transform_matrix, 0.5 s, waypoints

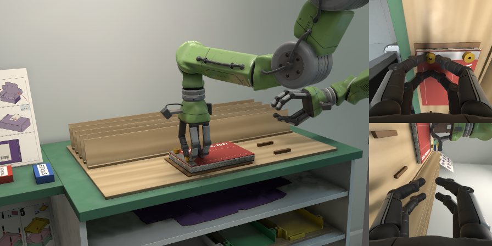R 445 -37 931, 26 94 -21, 1 22 98, 19, tips 18 -17 147, 18 17 147, -18 17 147, -18 -18 147. L 357 300 874, 0 0 -100, 100 -4 0, 13, tips 18 15 146, 18 -15 146, -18 -4 146, -18 6 146. Base. Camera -649 799 1257, 88 -41 -25, -43 -90 -3
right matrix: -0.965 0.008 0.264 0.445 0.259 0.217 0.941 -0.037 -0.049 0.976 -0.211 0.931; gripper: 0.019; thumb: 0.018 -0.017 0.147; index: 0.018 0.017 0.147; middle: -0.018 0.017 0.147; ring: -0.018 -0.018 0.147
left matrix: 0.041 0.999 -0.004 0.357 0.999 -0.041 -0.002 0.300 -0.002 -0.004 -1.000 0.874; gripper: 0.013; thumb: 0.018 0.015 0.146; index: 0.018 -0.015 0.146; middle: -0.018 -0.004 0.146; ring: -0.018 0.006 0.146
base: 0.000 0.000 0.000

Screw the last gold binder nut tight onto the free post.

right thumb: 0.018 -0.017 0.146; index: 0.018 0.018 0.147; ring: -0.018 -0.017 0.147
left matrix: 0.933 0.360 -0.007 0.342 0.360 -0.933 0.002 0.312 -0.006 -0.004 -1.000 0.874; gripper: 0.000; thumb: 0.018 -0.002 0.138; index: 0.018 0.011 0.134; middle: -0.018 0.020 0.131; ring: -0.018 -0.018 0.132
